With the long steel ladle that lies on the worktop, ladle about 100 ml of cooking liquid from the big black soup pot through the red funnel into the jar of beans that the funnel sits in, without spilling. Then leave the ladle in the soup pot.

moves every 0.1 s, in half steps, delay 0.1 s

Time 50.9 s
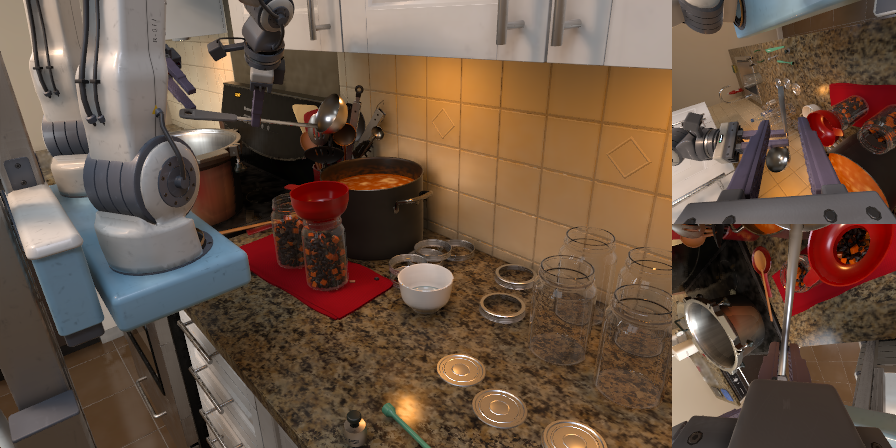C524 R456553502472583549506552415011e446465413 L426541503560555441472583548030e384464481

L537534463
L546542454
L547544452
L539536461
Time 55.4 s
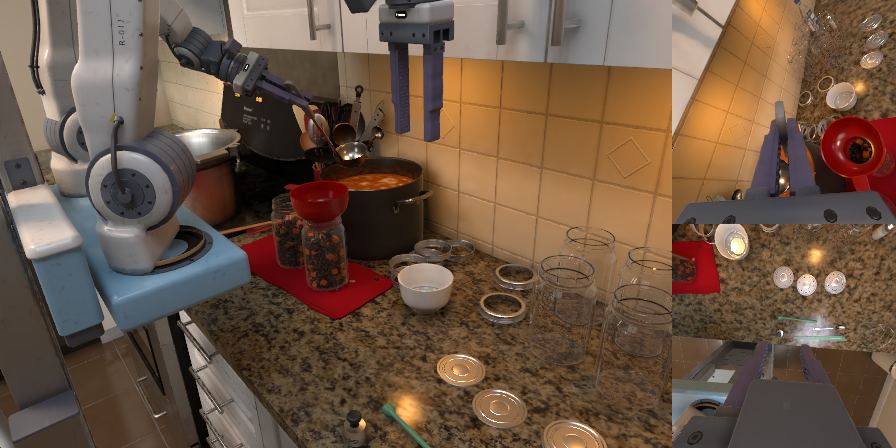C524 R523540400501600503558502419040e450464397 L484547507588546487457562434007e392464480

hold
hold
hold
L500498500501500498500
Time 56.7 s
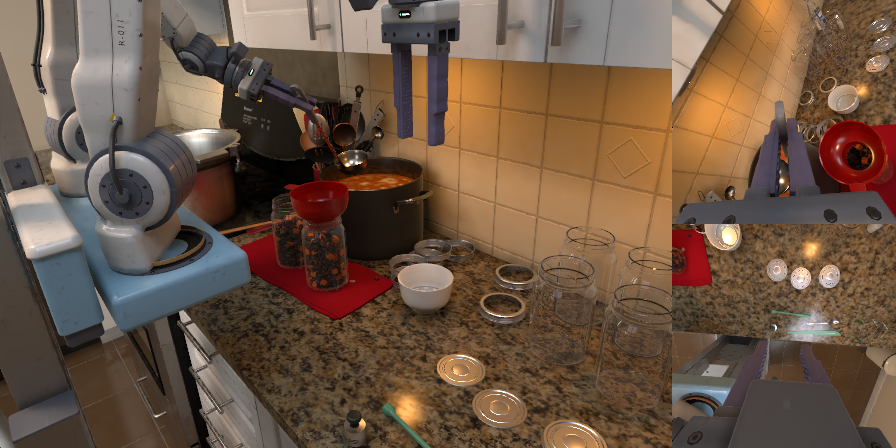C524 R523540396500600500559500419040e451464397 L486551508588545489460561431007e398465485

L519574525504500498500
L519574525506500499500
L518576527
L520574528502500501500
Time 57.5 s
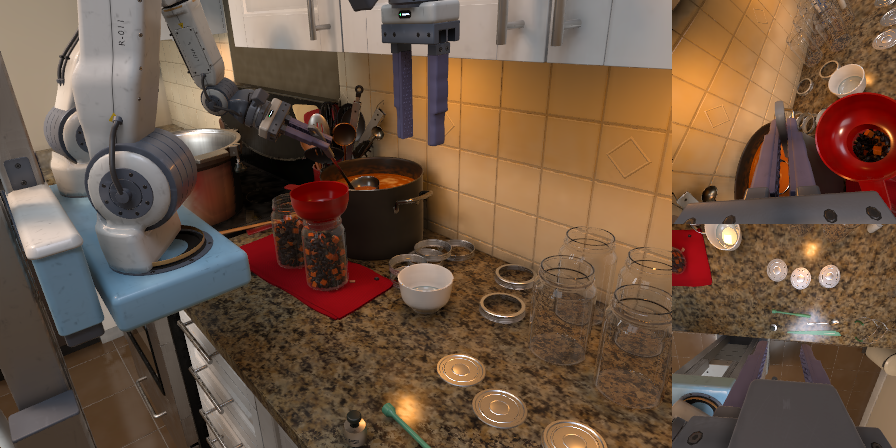C524 R523540396500600500559500419040e451464397 L492573516589545489460562432007e415476503

L509532516492498504500
L505520511
L502508504496500502500
L502498501
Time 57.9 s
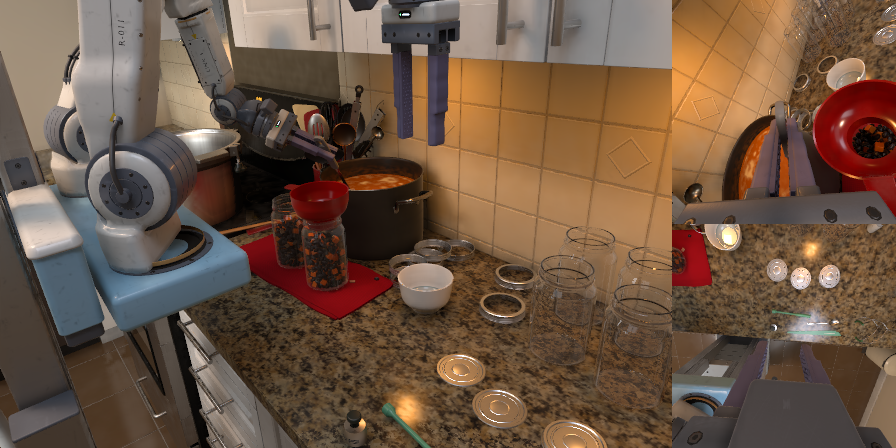C524 R523540396500600500559500419040e451464397 L494579519588547488459558429007e420481508

L500486500
L500474500
L498462499
L497454498
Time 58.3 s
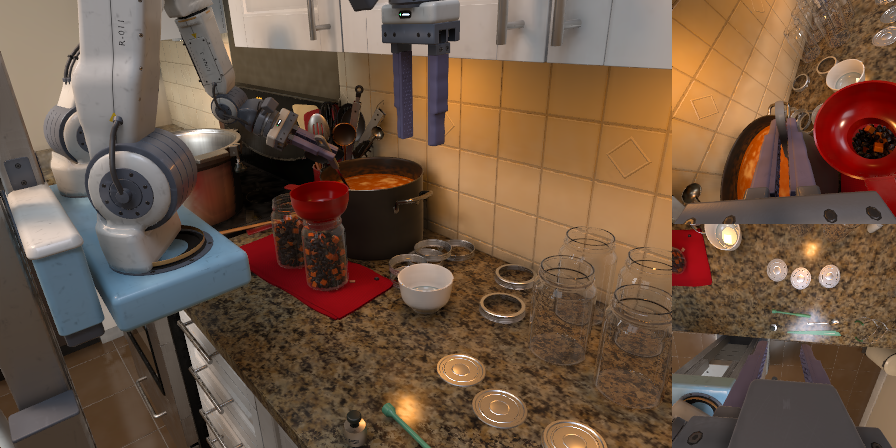C524 R523540396500600500559500419040e451464397 L494577519587547487459557429007e418479506

L495450494
L494448491
L490448486
L488450485
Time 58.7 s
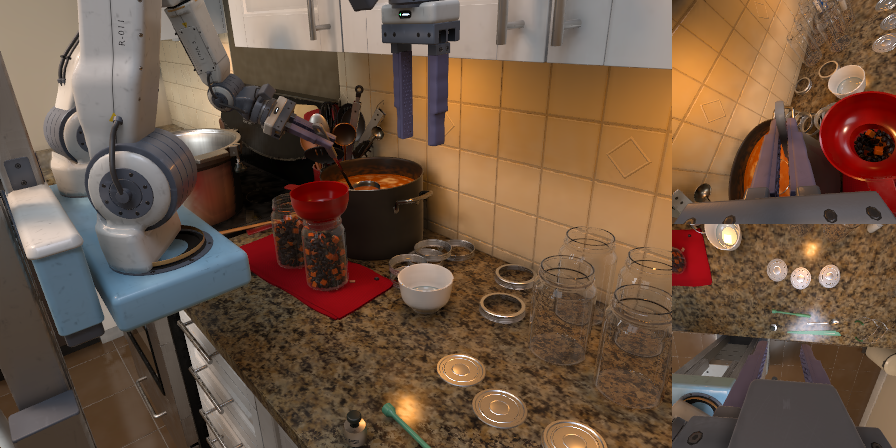C524 R523540396500600500559500419040e451464397 L493571518587547487459557429007e414475502

L485452483
L487456484504500498500
L490466486
L494478491
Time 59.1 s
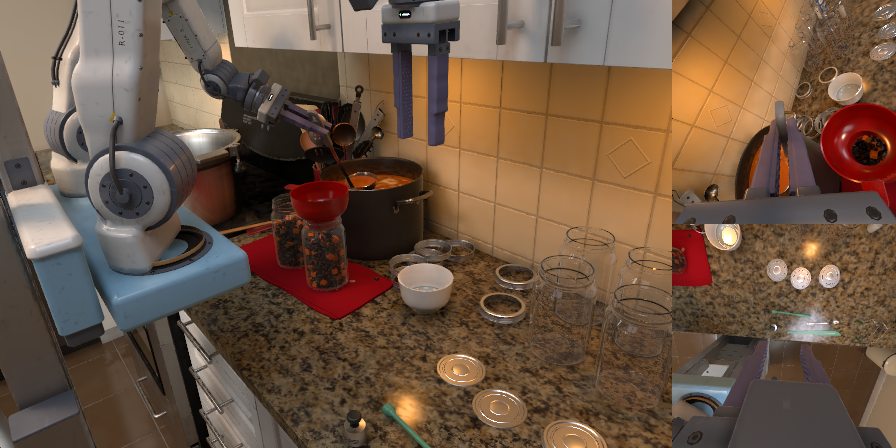C524 R523540396500600500559500419040e451464397 L491563516587547487459557428007e408471496

L496488495
hold
hold
hold
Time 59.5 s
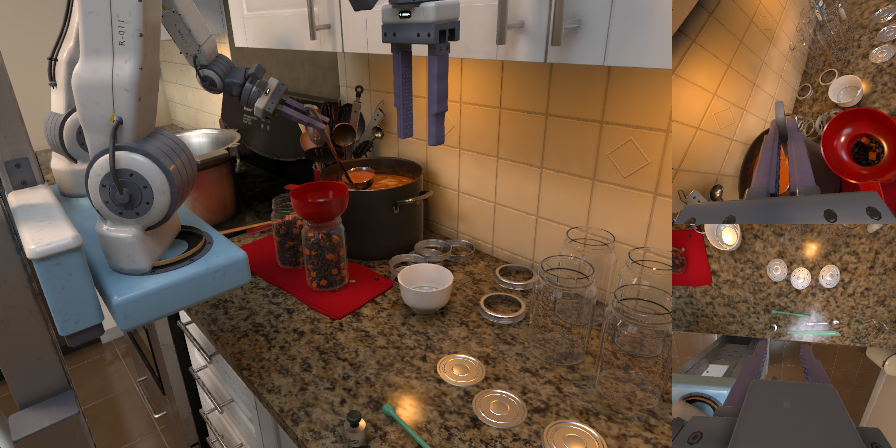C524 R523540396500600500559500419040e451464397 L490561514587547488459557429007e406469494

hold
hold
hold
hold
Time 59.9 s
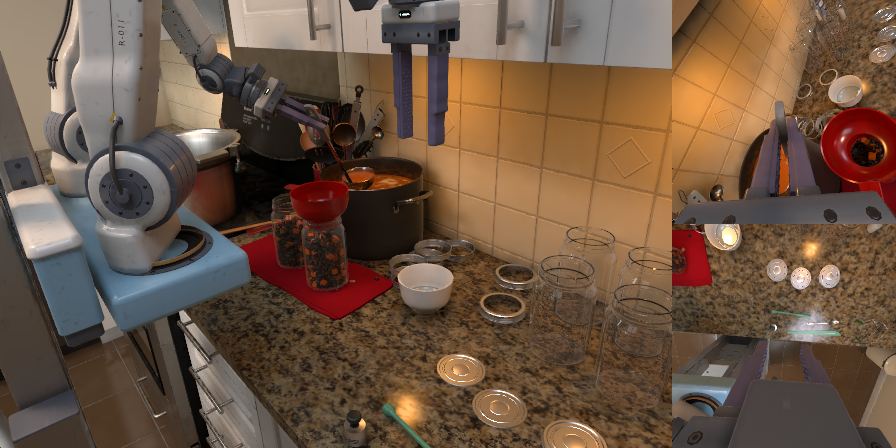C524 R523540396500600500559500419040e451464397 L490561514587547488459557429007e406469494

hold
hold
hold
hold
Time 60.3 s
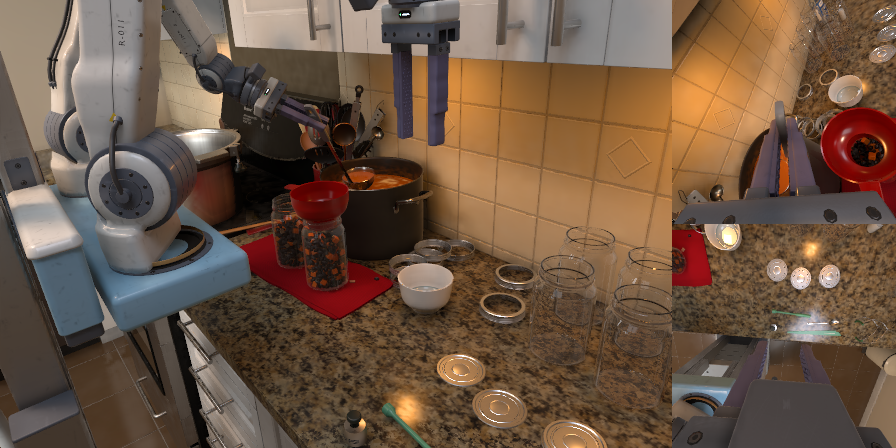C524 R523540396500600500559500419040e451464397 L490561514587547488459557429007e406469494

hold
hold
hold
hold
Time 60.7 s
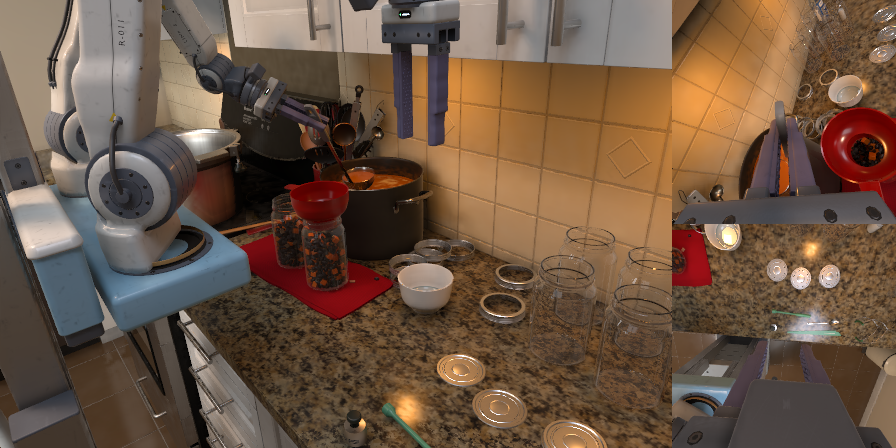C524 R523540396500600500559500419040e451464397 L490561514587547488459557429007e406469494

hold
hold
hold
hold
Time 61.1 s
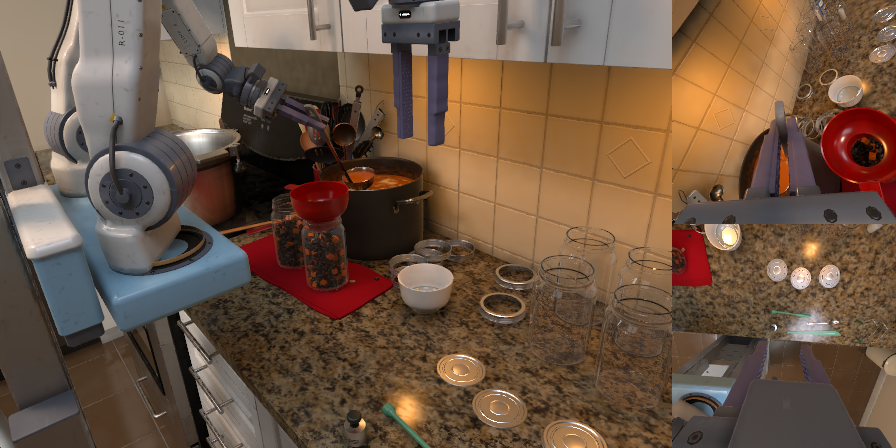C524 R523540396500600500559500419040e451464397 L490561514587547488459557429007e406469494

hold
hold
hold
hold
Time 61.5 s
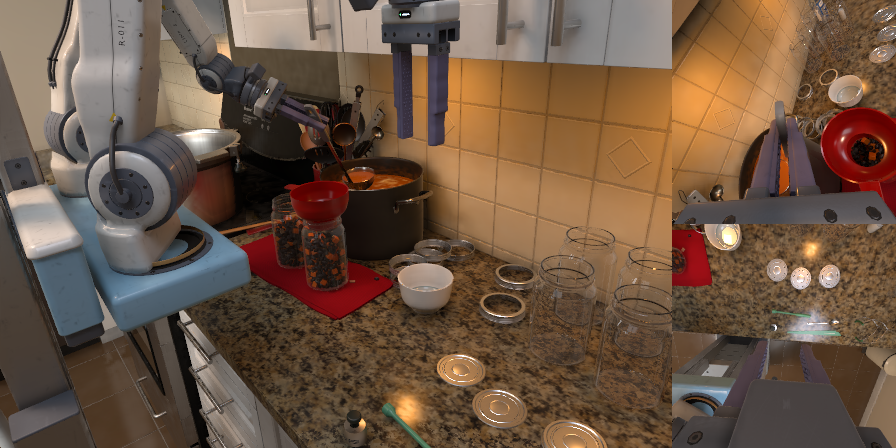C524 R523540396500600500559500419040e451464397 L490561514587547488459557429007e406469494

hold
hold
hold
hold
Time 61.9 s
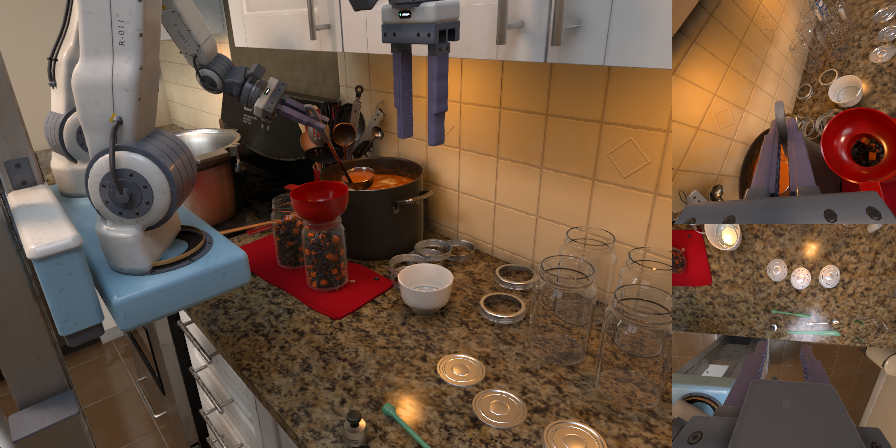C524 R523540396500600500559500419040e451464397 L490561514587547488459557429007e406469494

hold
hold
hold
hold
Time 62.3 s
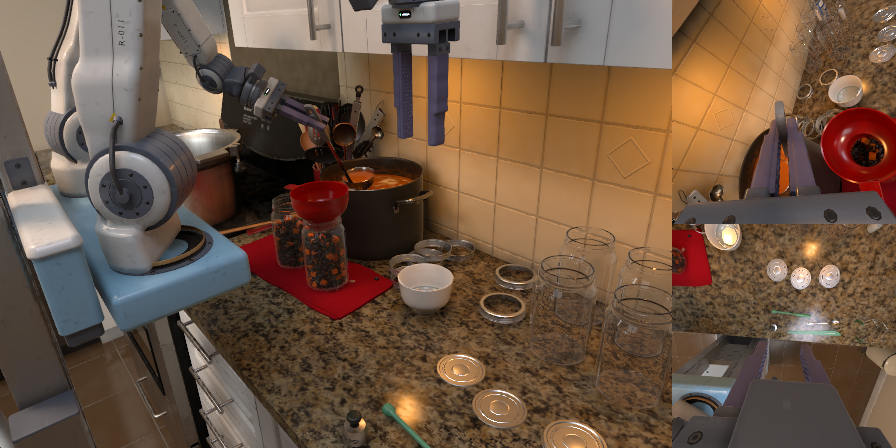C524 R523540396500600500559500419040e451464397 L490561514587547488459557429007e406469494

hold
hold
hold
hold
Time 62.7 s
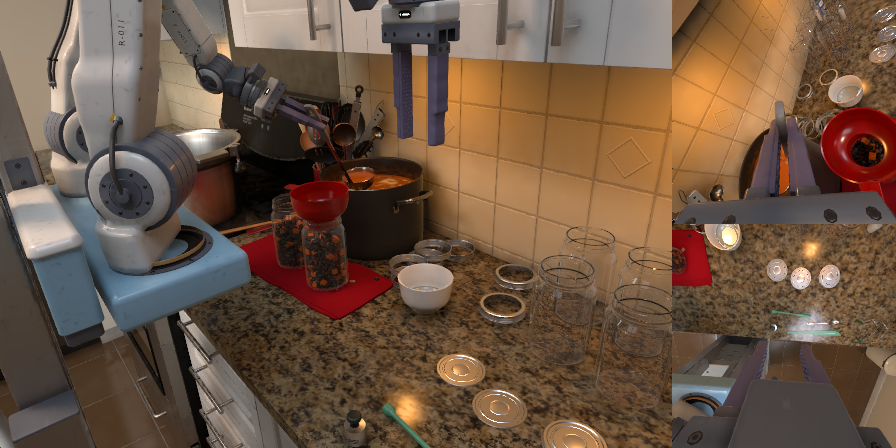C524 R523540396500600500559500419040e451464397 L490561514587547488459557429007e406469494

hold
hold
hold
hold
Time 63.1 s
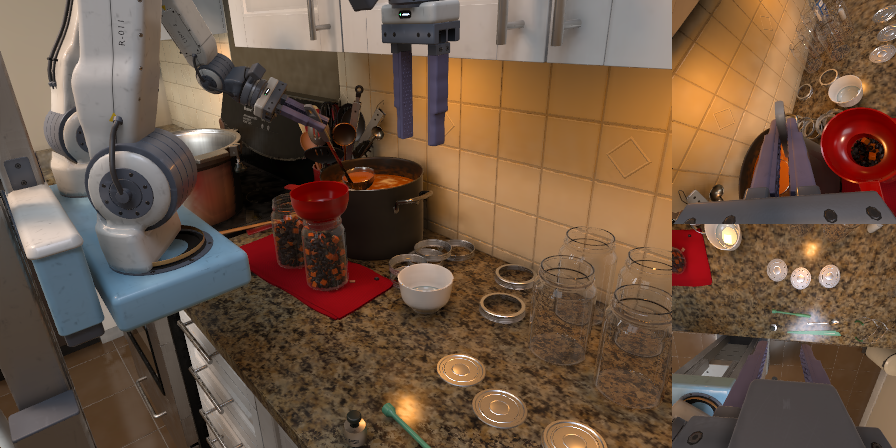C524 R523540396500600500559500419040e451464397 L490561514587547488459557429007e406469494

hold
hold
hold
hold
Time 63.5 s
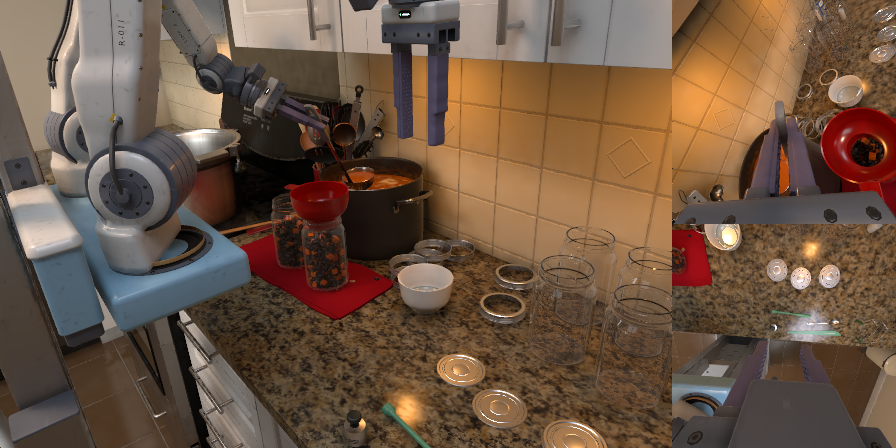C524 R523540396500600500559500419040e451464397 L490561514587547488459557429007e406469494

L501488503500500500500
L499478504496500502500
L500462507492500504500
L498450506489500505500
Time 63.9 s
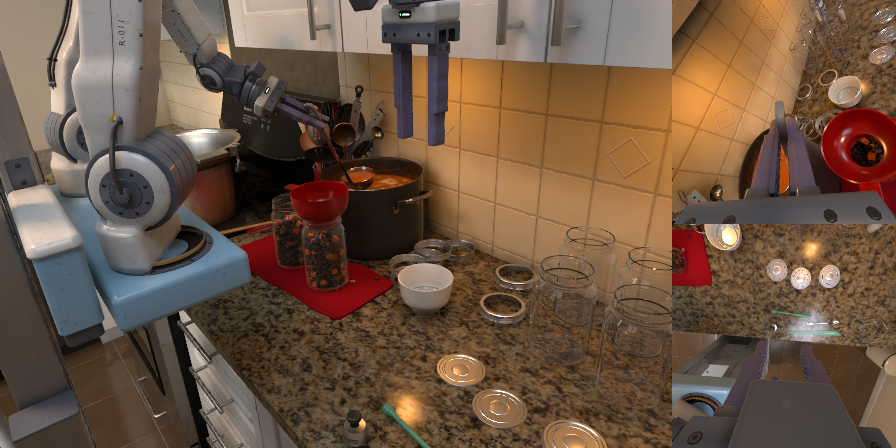C524 R523540396500600500559500419040e451464397 L490559515587548487459556428007e405469493

L495436504488502507500
L488424499488504507500
L476416489489510505500
L461412476491514506500
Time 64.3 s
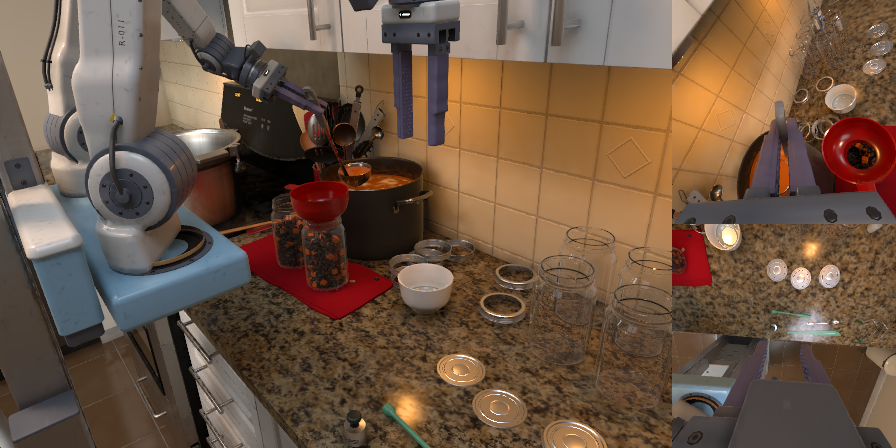C524 R523540396500600500559500419040e451464397 L490550515584550482455548425007e399466488

L440418460493522503500
L424426444495528504500
L410440434499534502500
L401452428500538500500
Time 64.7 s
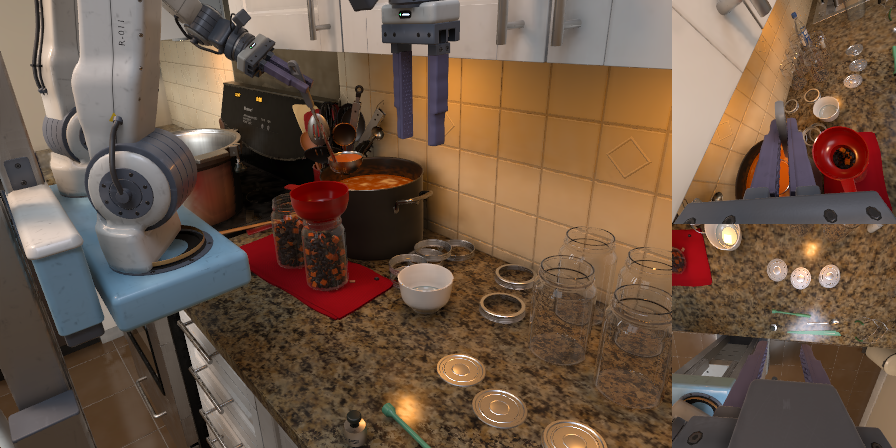C524 R523540396500600500559500419040e451464397 L482539510581551472447544427007e392464482

L402466427502538501500
L407478430501538498500
L419488438501534498500
L429494447501530498500
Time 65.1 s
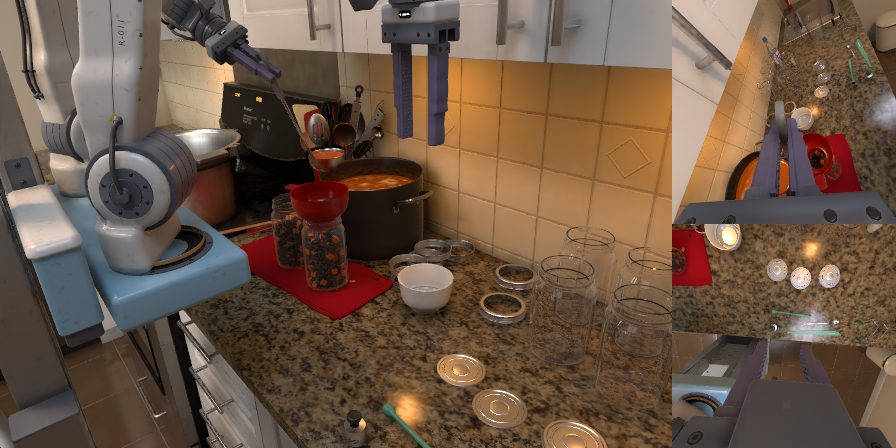C524 R523540396500600500559500419040e451464397 L467532500573552457434542438007e385463474

L443498459501524498500
L456500468501518498500
L468500476501512498500
L480500484501508498500
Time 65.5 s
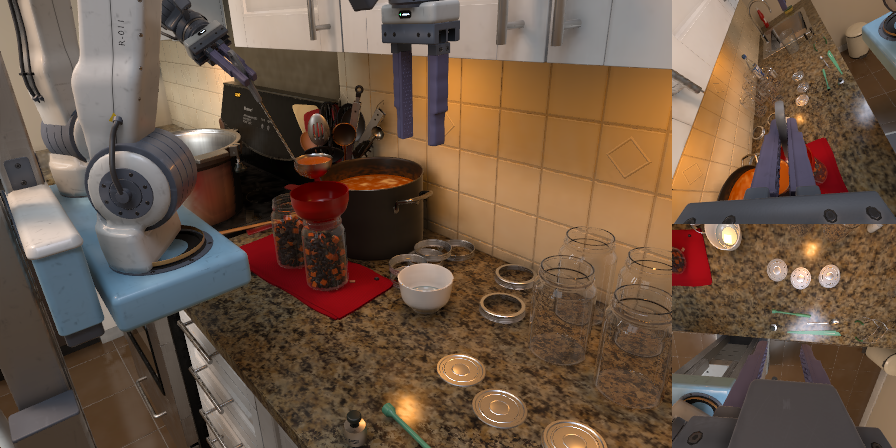C524 R523540396500600500559500419040e451464397 L457532493567552447426543448007e383463471

L488500489
L493500496
L497500498501502498500
L498498499
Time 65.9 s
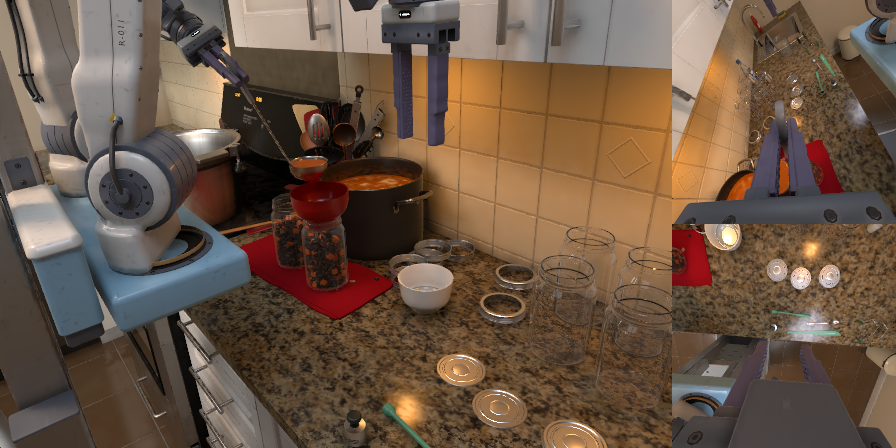C524 R523540396500600500559500419040e451464397 L455532490565552444424543451007e382463469

L500498500
hold
hold
hold
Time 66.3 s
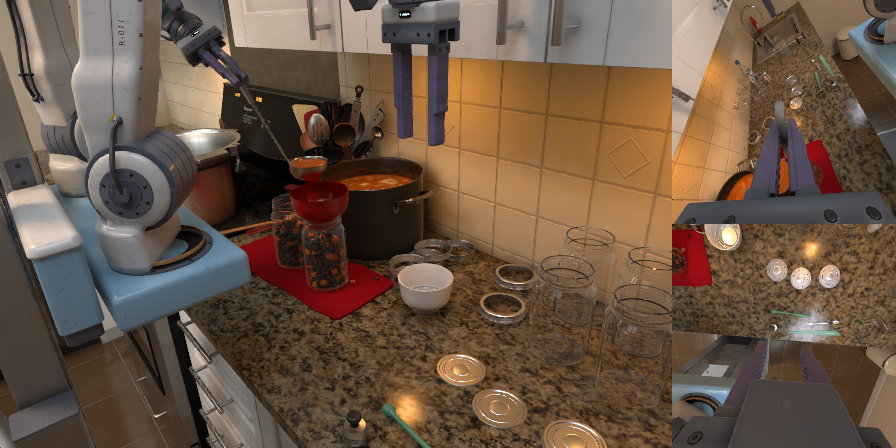C524 R523540396500600500559500419040e451464397 L454532490564552444424543452007e383463470

hold
hold
hold
L502500497502500501500
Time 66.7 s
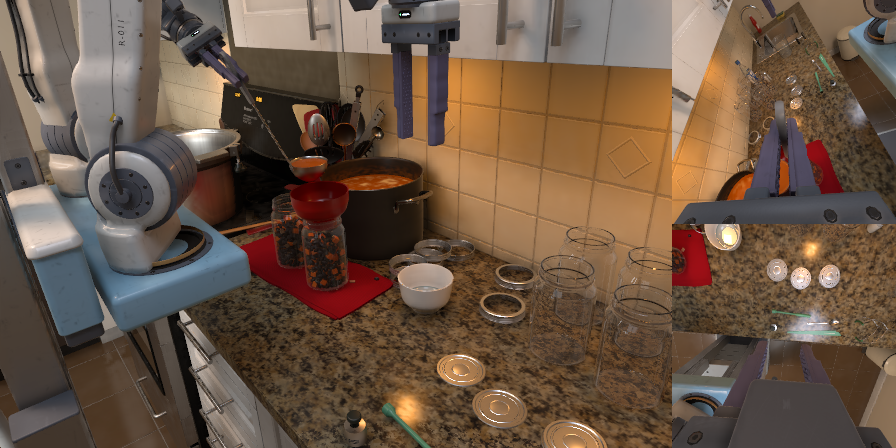C524 R523540396500600500559500419040e451464397 L454532490564552444424543452007e383463470

L504500493505502503500
L513500485513504509500
L520502477520506513500
L524502472523506516500
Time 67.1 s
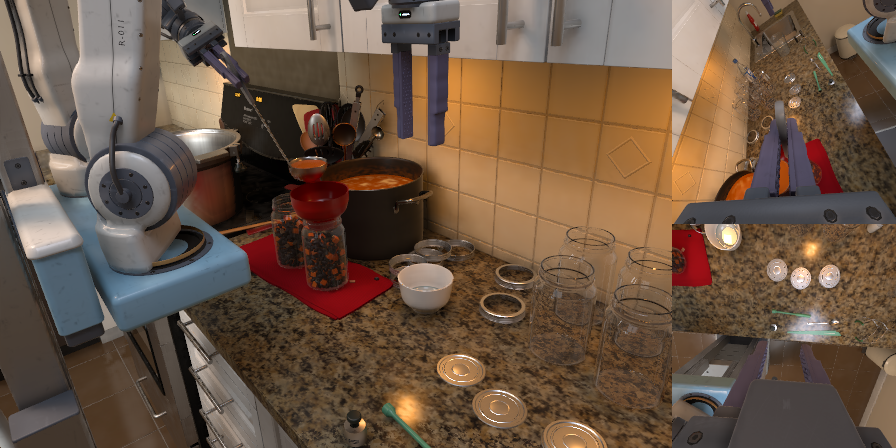C524 R523540396500600500559500419040e451464397 L455532490563555445422542453007e382463469

L525504471523506516500
L522504474522506515500
L521506476519506515500
L520506477517506514500
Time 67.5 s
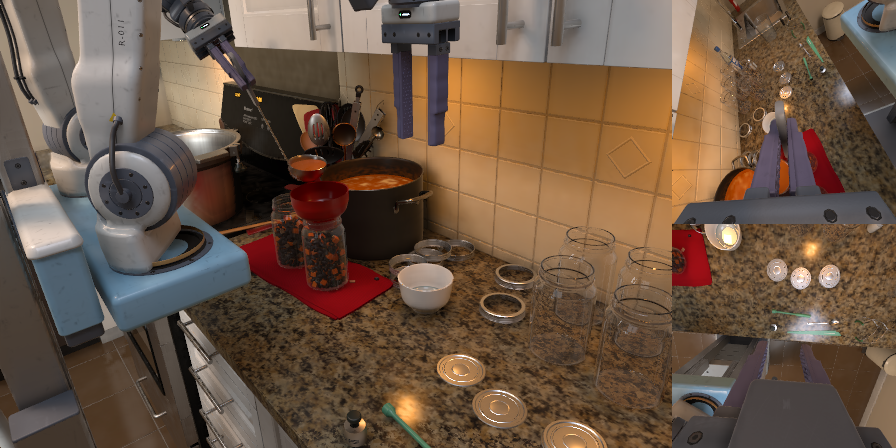C524 R523540396500600500559500419040e451464397 L459533485554568451416539461007e378464466

L520506477517506514500
L520506477518506512500
L520506477518506512500
L520508477517506514500
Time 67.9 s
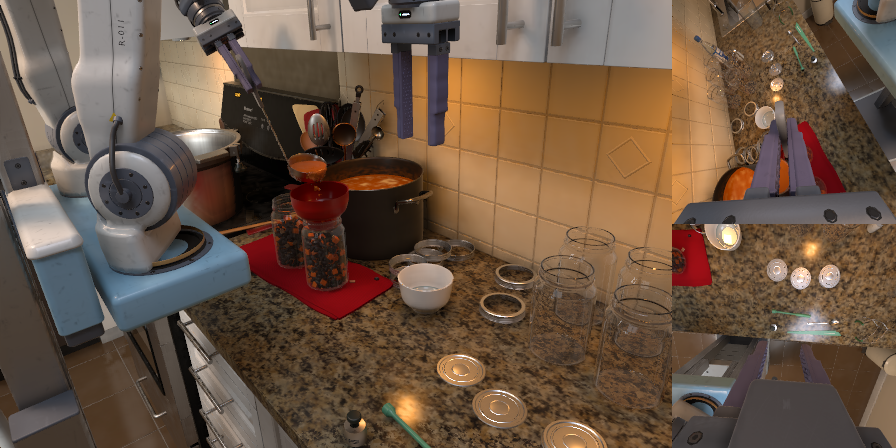C524 R523540396500600500559500419040e451464397 L462534481546577456412534467007e377464467

L521508476517506514500
L521510476516506516500
L521510476517506514500
L523512477519506515500
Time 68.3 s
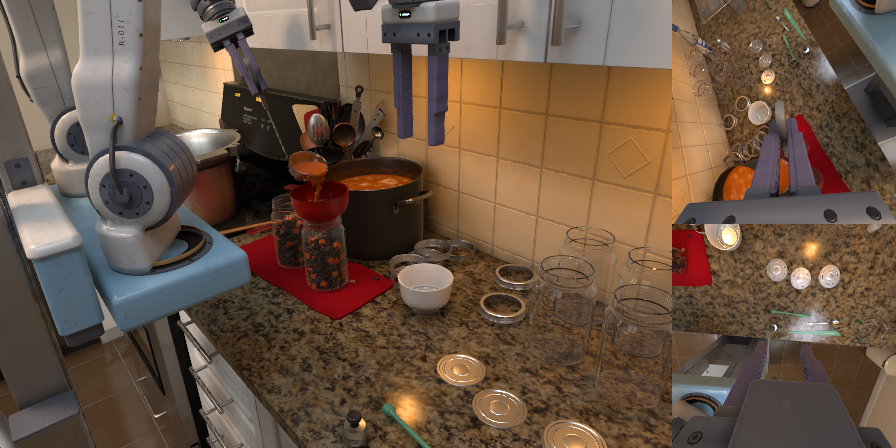C524 R523540396500600500559500419040e451464397 L465536477538584462408529473007e378463469

L523512477519506515500
L524514475519506518500
L525516474519506518500
L526518472520506521500
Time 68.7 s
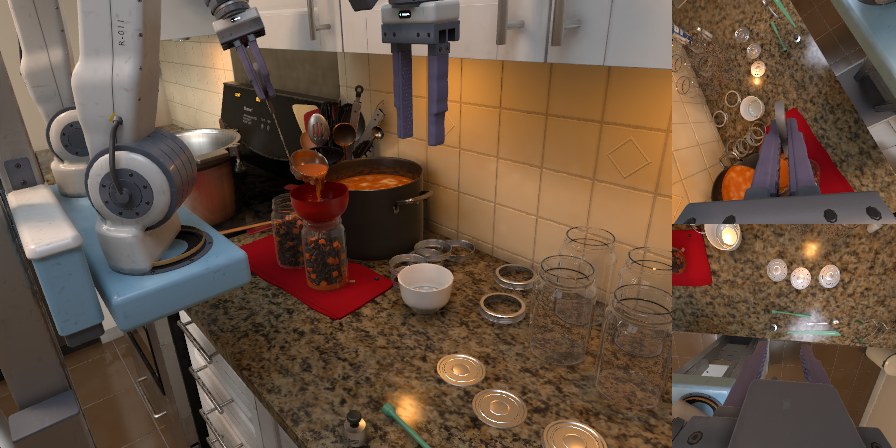C524 R523540396500600500559500419040e451464397 L468538474530590468406524478007e382463471

L527520470520506521500
L529524469520506523500
L531528468522506525500
L535532463524506528500
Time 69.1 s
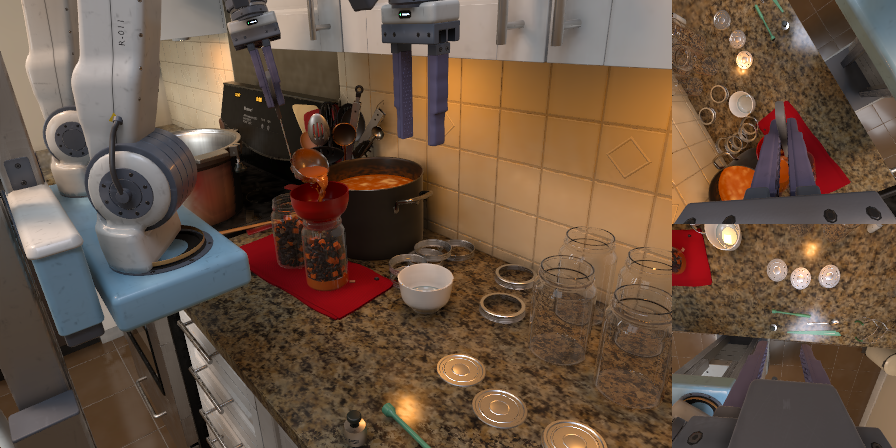C524 R523540396500600500559500419040e451464397 L473542469517596479402513483007e393464473

L539538461529508532500
L542546456533508537500
L546554454535508541500
L548560450536506544500
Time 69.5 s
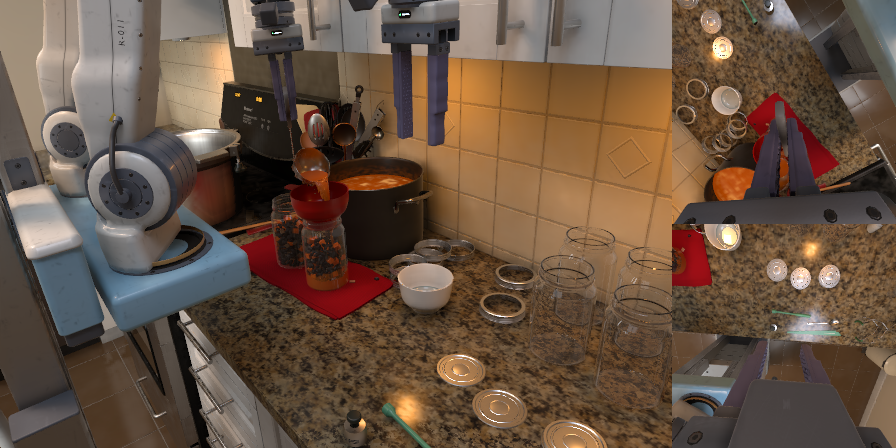C524 R523540396500600500559500419040e451464397 L478547464501600492401500487007e406466471

L547564452536506544500
L543564454534506542500
L537562460531504540500
L527550470525502531500
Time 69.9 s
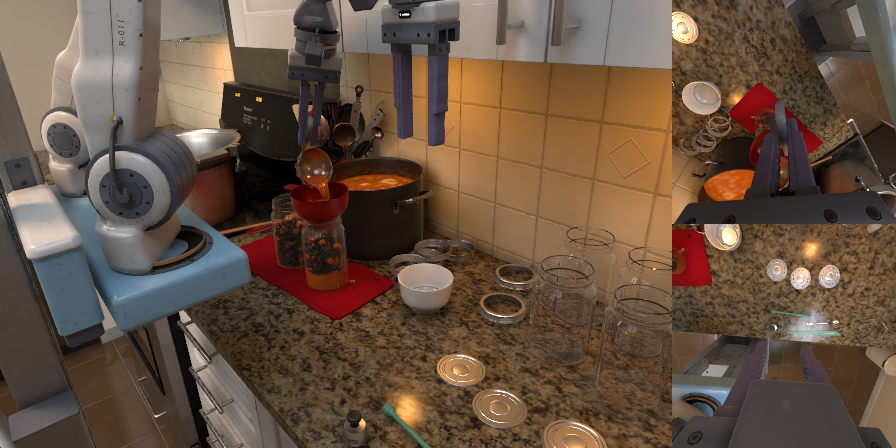C524 R523540396500600500559500419040e451464397 L486557455475596514403477489007e434481460

L518536481517502521500
L510518490509502511500
hold
L501502498503500502500
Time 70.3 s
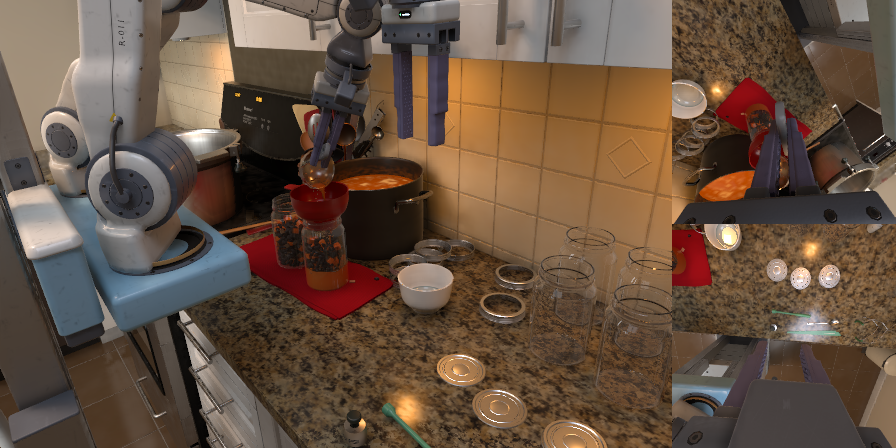C524 R523540396500600500559500419040e451464397 L489563452464591523407467487007e442490456

hold
hold
L500498500502500501500
hold
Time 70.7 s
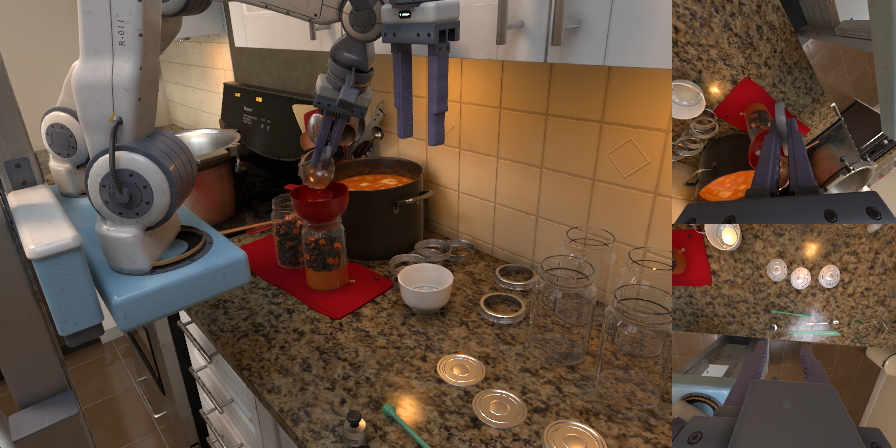C524 R523540396500600500559500419040e451464397 L489563452464590523407466487007e443490456

hold
hold
hold
hold
